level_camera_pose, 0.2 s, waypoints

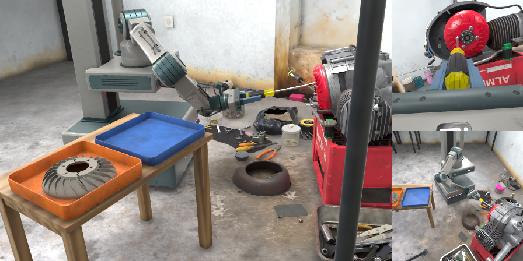R 217 585 1587, 97 -19 -12, -9 17 -98, 31. Base. Camera 952, -2 42 91, 100 6 0
R554646647597481488491517402031 B500500500

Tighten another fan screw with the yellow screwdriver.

R554646647597480488502561421021
